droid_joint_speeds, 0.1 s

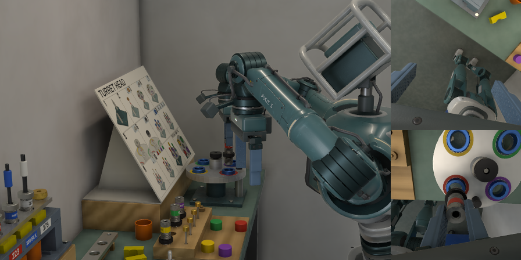R joints 111 67 -90 107 -76 106 -154, 407 -331 1186, 0 0 -100, 27 -96 0, 25. L joints 159 71 -116 118 129 -115 71, 279 320 1293, -1 0 -100, 34 -94 0, 110. Torso joints 481. Base. Camera 152 1551 1670, 18 -96 -23, -98 -18 -1

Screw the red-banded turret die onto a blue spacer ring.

[-0.13, 0.05, -0.04, 0.08, -0.09, -0.14, 0.00, 0.86, 0.00, 0.00, 0.00, 0.00, 0.00, 0.00, 0.00, 0.00, 0.000, 0.000, 0.000, 0.00]
